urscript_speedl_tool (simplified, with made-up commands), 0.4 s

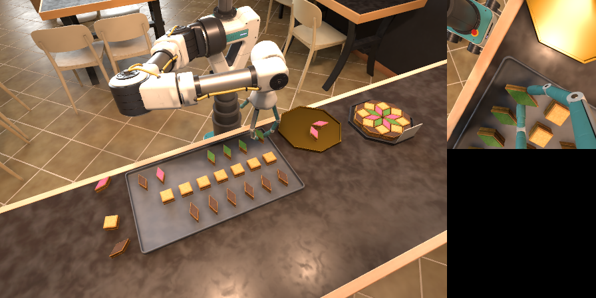R 103 670 627, 0 100 0, 41 0 -91, 102, tips 0 -138 177, 16 8 201, -15 8 202. Base. Camera 721, -3 77 64, 100 4 0

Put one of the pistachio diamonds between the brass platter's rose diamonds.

speedl(in_tool([0.212, 0.054, -0.033, 0.00, 0.00, -0.46]), a=5)
rq_move(128)
set_thumb([0.000, 0.000, 0.000])
set_index([0.000, 0.000, 0.000])
set_middle([0.000, 0.000, 0.000])
set_base([0.000, 0.000, 0.000])
